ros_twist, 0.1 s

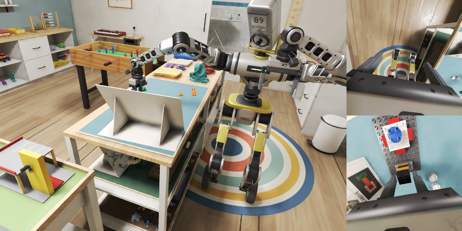R 251 -651 110, 0 -1 -100, -100 9 0, 44. L 398 67 347, 0 0 -100, 0 -100 0, 110. Base. Camera 1310 -65 667, -82 -27 -50, -34 94 5

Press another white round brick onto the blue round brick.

right_twist: {linear: {x: 0.000, y: 0.000, z: 0.065}, angular: {x: 0.00, y: 0.00, z: 0.00}}
right_gripper: {position: 0.044}
left_twist: {linear: {x: 0.000, y: 0.000, z: 0.000}, angular: {x: 0.00, y: 0.00, z: 0.00}}
left_gripper: {position: 0.110}
cmd_vel: {linear: {x: 0.000, y: 0.000}, angular: {z: 0.00}}
